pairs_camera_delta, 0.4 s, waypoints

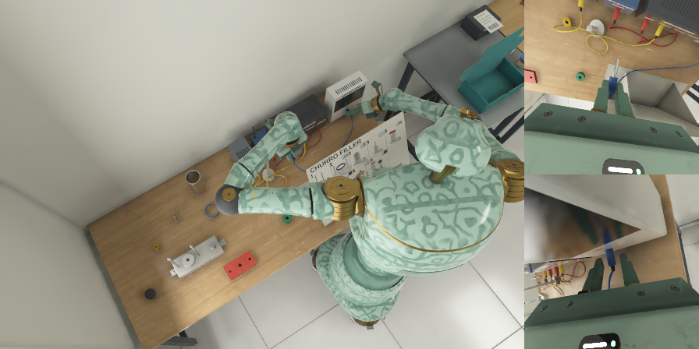R 374 -258 1796, -65 14 75, 73 -19 66, 30. L 104 -67 1508, 12 39 91, 82 -56 13, 12. Base. Camera 1624, -5 -38 -92

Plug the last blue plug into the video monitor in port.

R: position x=+7 y=-4 z=-6 rotation rx=+0.5 ry=+0.1 rz=+0.5 grip=+3 | L: position x=+2 y=-2 z=+3 rotation rx=+0.0 ry=+0.1 rz=+0.1 grip=-12 | base forward=+0 left=+0 turn_left=+0.1
